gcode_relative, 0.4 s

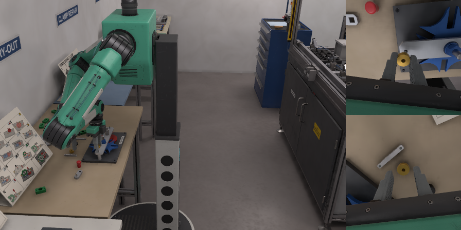R 379 69 37, 0 0 -100, 87 -50 0, 37. L 216 144 94, 0 0 -100, -26 -97 0, 22. Base. Camera -230 1693 1009, 4 -90 -43, -100 -5 1

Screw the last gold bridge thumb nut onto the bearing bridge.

T1 G91 G1 X0.3 Y0.0 Z-1.0
T2 G91 G1 X-1.3 Y-2.7 Z-4.2 A0.0 B0.0 C0.0 S0.0
